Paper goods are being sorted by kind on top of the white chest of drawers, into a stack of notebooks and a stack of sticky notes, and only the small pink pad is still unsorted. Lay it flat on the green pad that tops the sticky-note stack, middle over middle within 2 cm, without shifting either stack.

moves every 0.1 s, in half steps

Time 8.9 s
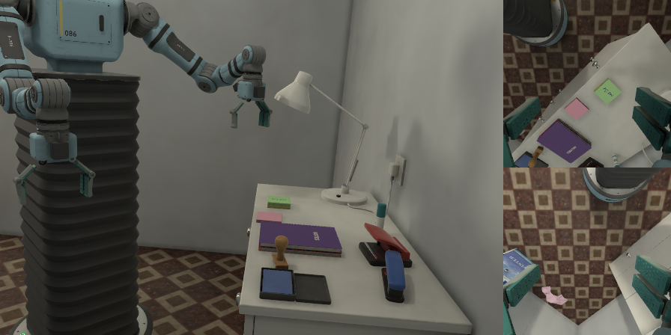C513 R397578473500600500574500567120e357526517 L502548597500600500574500567120e463511638

L500500500500500500496
L506500483497492497500
L518502460495478492493
L526504444494468487500
L528504438494468487495
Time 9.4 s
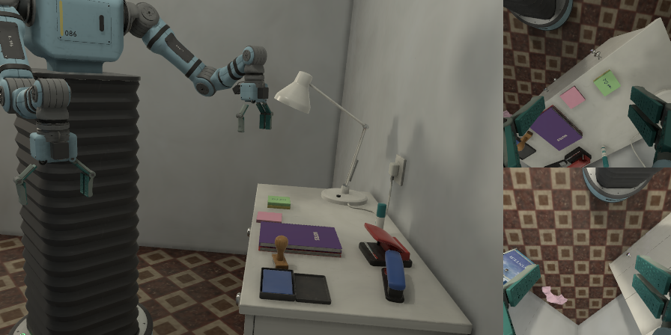C513 R397578473500600500574500567120e357526517 L506548588506600497561499579109e463514630

L529504436494468489500
L528504438495466492496
L527504440495466496500
L528504438496466499496
L528504438498466499500
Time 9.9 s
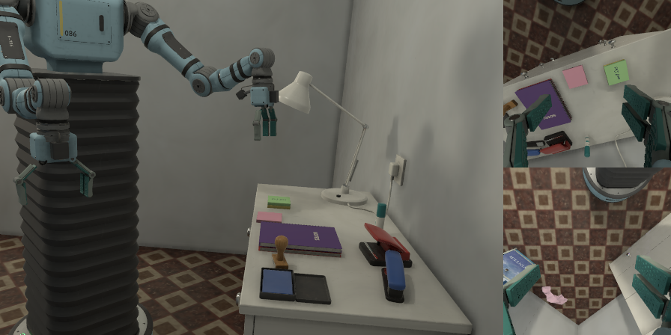C513 R397578473500600500574500567120e357526517 L514550571509600496533500594097e463513609

L528502438499466502500
L527502440500468504500
L527502442502470505500
L516498459501478503500
L507496481
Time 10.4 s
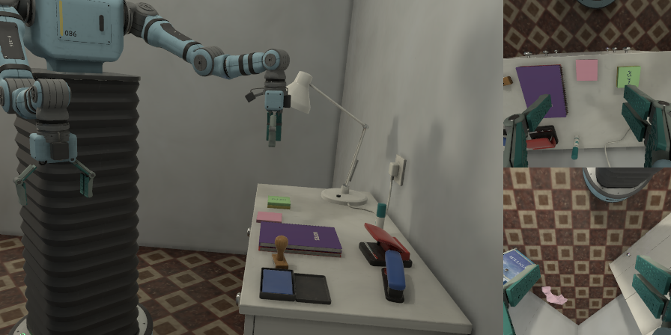C513 R397578473500600500574500567120e357526517 L519551558503600500509500600097e466497590

hold
hold
hold
hold
L501500498
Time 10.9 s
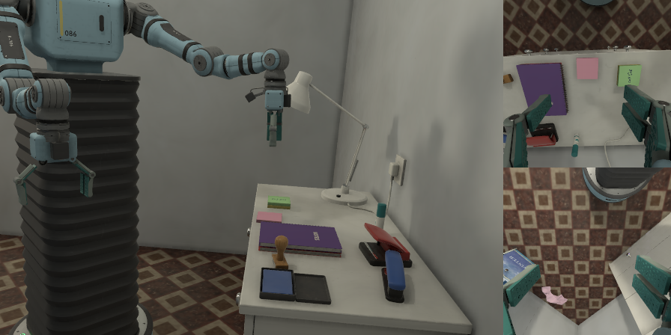C513 R397578473500600500574500567120e357526517 L520551558505600499508500600097e466497590

R498506499e500506500 L501506498e501506498
R500516500e500518500 L498516499e500516500
R499528502e500530500 L497528501e500530500
R500536500e500538500 L500536500e500536500
R500544500e500542500 L503544499e501540498
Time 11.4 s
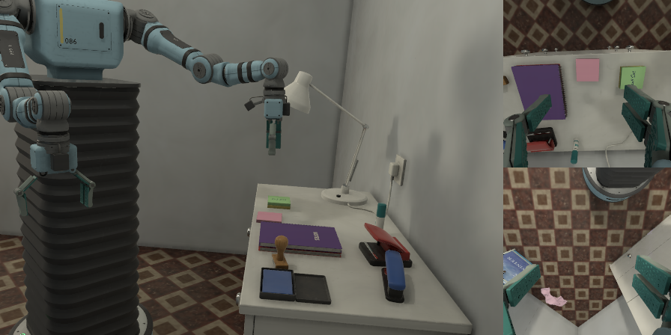C513 R397584473500600500574500567120e357532517 L520557557505600499508500600097e466503590

R500550500e500544500 L500550500e501542498
R500544500e500542500 L500544500e500542500
R500538500e500540500 L500538500e500540500
R500538500e500540500 L500536500e500540500
R500540500e500540500 L500538500e500540500
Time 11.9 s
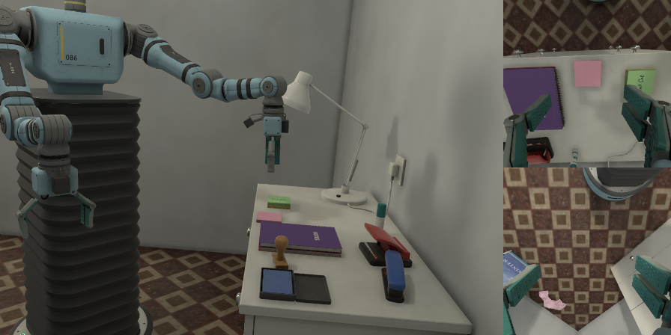C513 R397598473500600500574500567120e357543517 L520571557505600499508500600097e466514590

R500542500e500542500 L500542500e500542500
R500538500e500542500 L500538500e500540500
R500540500e500542500 L500540500e500542500
R500540500e500542500 L500540500e500542500
R500538500e500540500 L500540500e500540500
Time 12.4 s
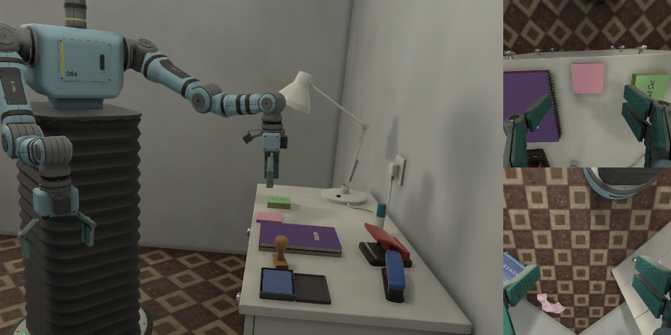C513 R397609473500600500574500567120e357555517 L520582557505600499508500600097e466526590

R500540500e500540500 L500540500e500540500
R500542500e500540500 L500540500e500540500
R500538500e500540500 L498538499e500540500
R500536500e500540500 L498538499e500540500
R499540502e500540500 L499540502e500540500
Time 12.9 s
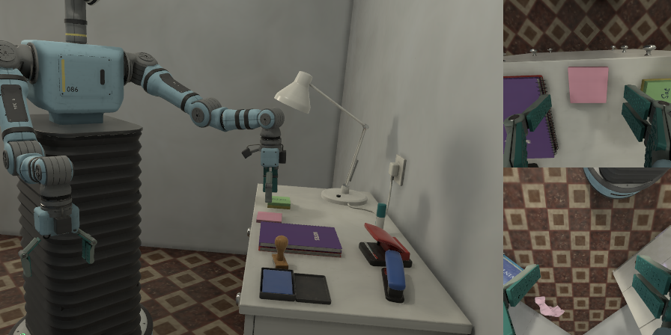C513 R397620473500600500574500567120e357566517 L520593557505600499508500600097e466537589

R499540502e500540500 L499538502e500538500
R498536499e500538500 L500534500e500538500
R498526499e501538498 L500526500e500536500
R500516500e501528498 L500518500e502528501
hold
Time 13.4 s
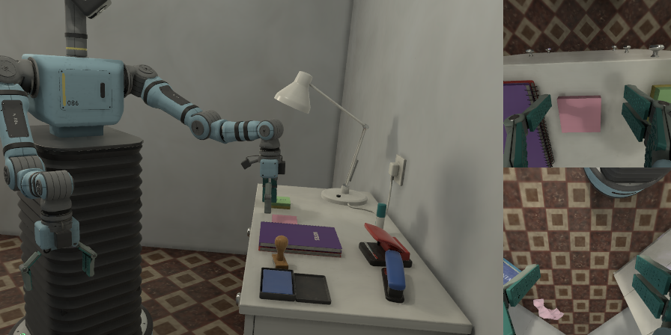C513 R397627473500600500574500567120e357576517 L520601557505600499508500600097e466547590

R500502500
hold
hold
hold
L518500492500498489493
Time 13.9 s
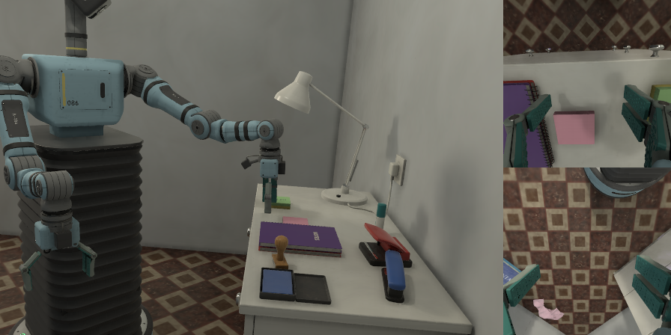C513 R397627473500600500574500567120e357576517 L521601557506600499508500600097e466547590

L537498482499498476488
L541496477498498471500
L542496475498498471494
L543498478498498471500
L539498481497498473500
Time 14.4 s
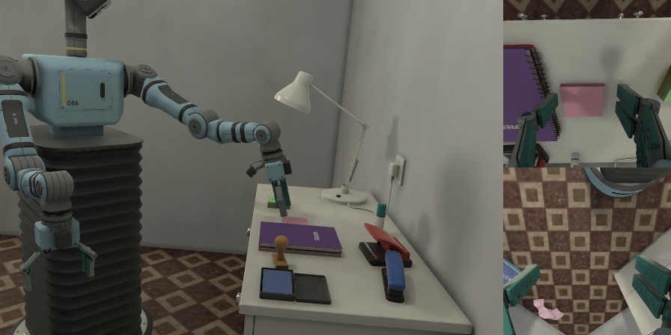C513 R397627473500600500574500567120e357576517 L531600552528596499506499600081e465546586

L525496486498500482500
L508498495498500493500
hold
hold
L500514500
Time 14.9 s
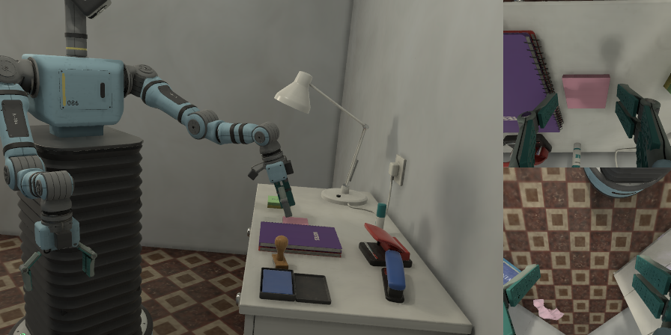C513 R397627473500600500574500567120e357576517 L534600550535594498506500600081e464546586

L500528500
L498528499
L498522499
L500518500499500497500
L500512500
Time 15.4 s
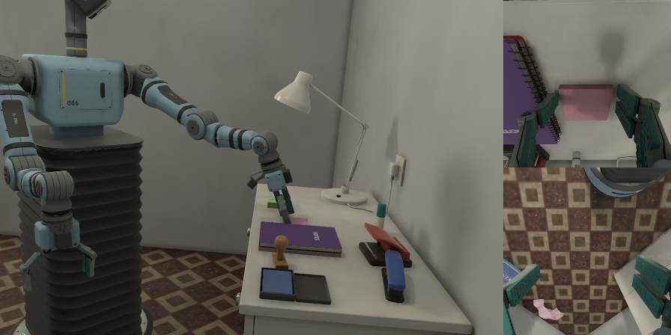C513 R397628473500600500574500567120e357576517 L534607550536593498506500600081e464547585

L500506500
L500504500
hold
hold
L500500500500500500487
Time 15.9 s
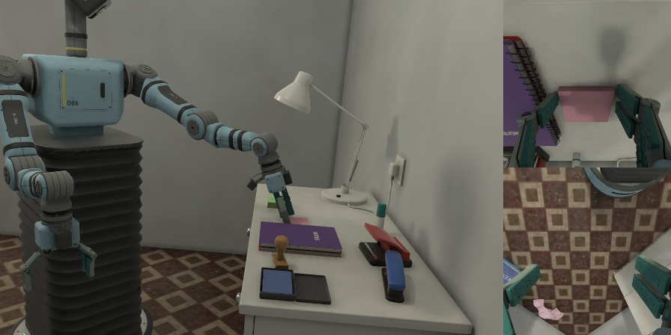C513 R397628473500600500574500567120e357576517 L534607550536593498506500600081e464547585

hold
hold
hold
hold
L499500497500500500492
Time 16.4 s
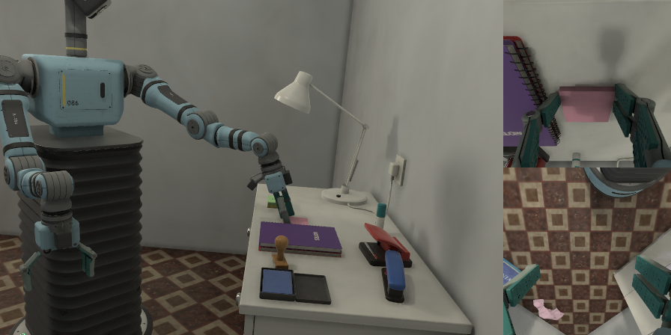C513 R397628473500600500574500567120e357576517 L534607550536593498506500600075e464546585

hold
L500500500
hold
L499490502
L499476502
L500460500
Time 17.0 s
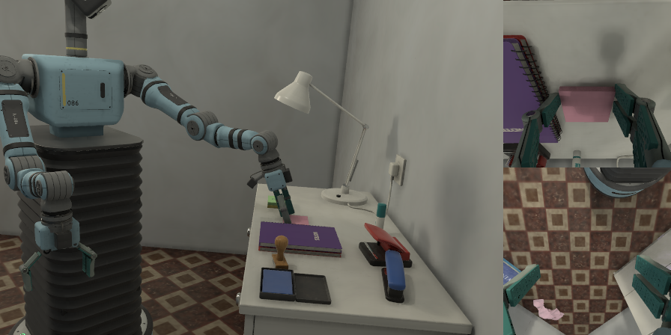C513 R397628473500600500574500567120e357576517 L534605550536593498506500600075e464547585

L500452500
L499466502
hold
L500498500
hold
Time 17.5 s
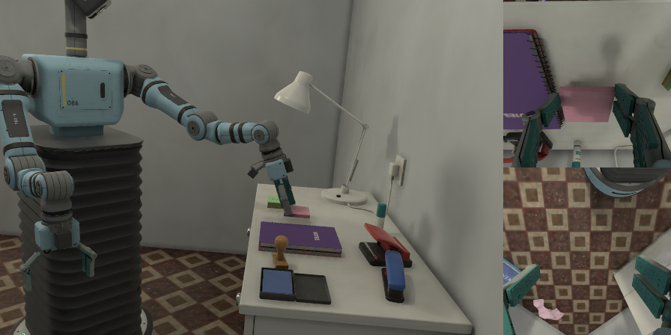C513 R397628473500600500574500567120e357576517 L534598550536593498506500600075e464547586

L498500506
L494500532
L488500564
L482502587
L478502597
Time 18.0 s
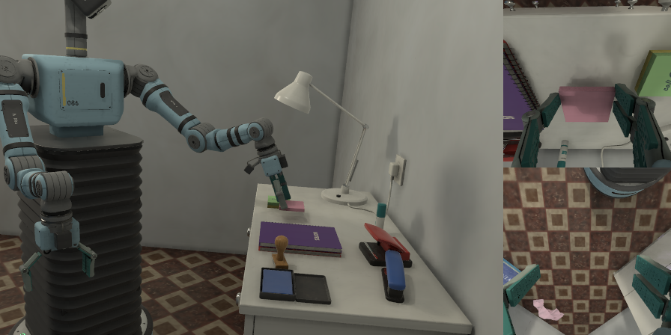C513 R397628473500600500574500567120e357576517 L531598565537593497506501600075e463559598

L478502603
L480502604
L481504594502498505500
L483506583
L485510567
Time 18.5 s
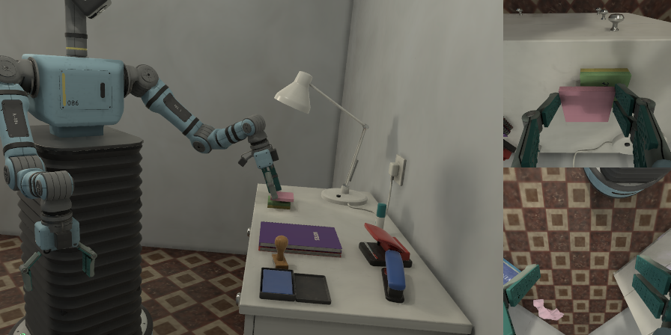C513 R397628473500600500574500567120e357576517 L526598588536593498505500600075e462565626

L489514551
L492518531
L498518512
L499512502
hold
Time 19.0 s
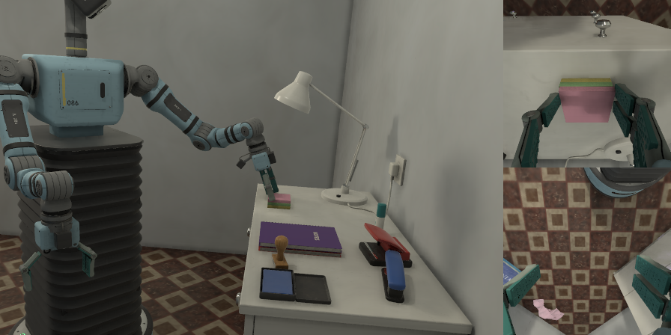C513 R397628473500600500574500567120e357576517 L524602595535594498505500600075e461565635

hold
hold
L500502500500500500521
hold
hold
hold
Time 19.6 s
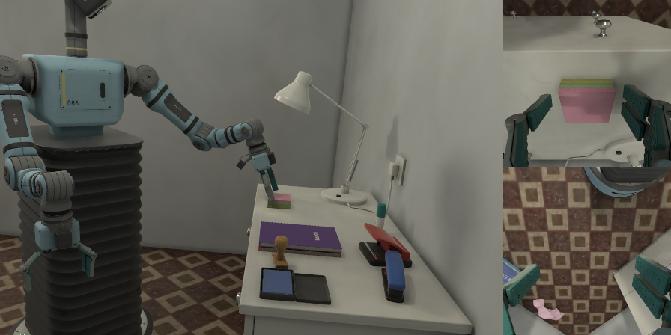C513 R397628473500600500574500567120e357576517 L524603595535594498505500600096e461565635

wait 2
L500498500500500500508
L500496500
L500486500500500500516
L500468500
L497454497500500500509
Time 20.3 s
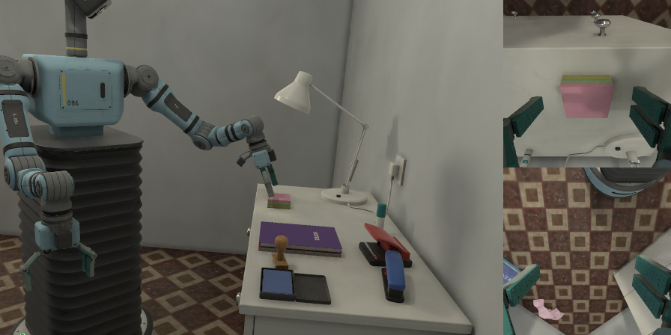C513 R397628473500600500574500567120e357576517 L524600595535593498505500600114e462563635

L494446489
L495446485
L495454485
L495470490
L497488497
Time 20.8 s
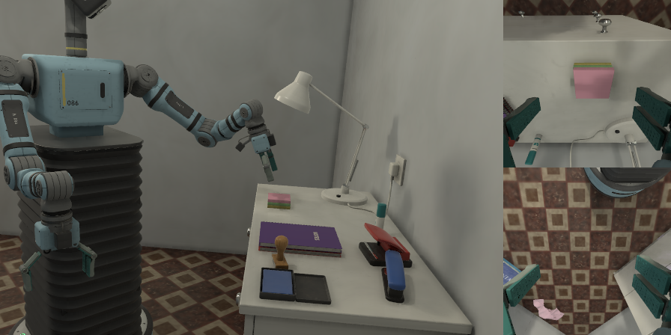C513 R397628473500600500574500567120e357576517 L522587592536593498505500600120e465560631

hold
hold
hold
hold
hold
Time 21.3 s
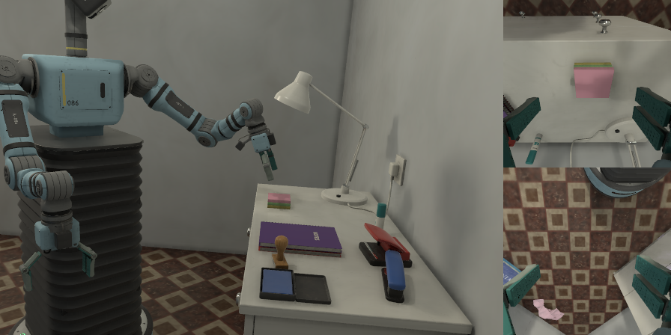C513 R397628473500600500574500567120e357576517 L522586592535594498505500600120e465560631

hold
hold
hold
hold
hold
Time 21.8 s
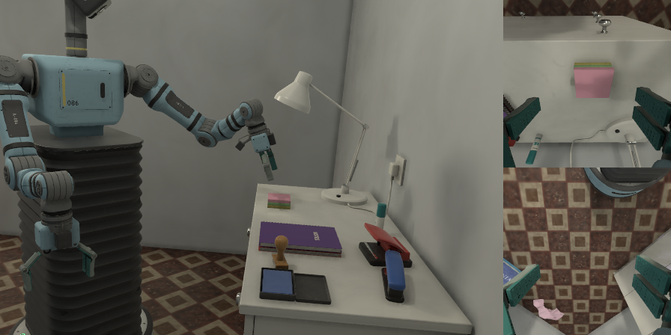C513 R397628473500600500574500567120e357576517 L522586592535594498505500600120e465560631

done
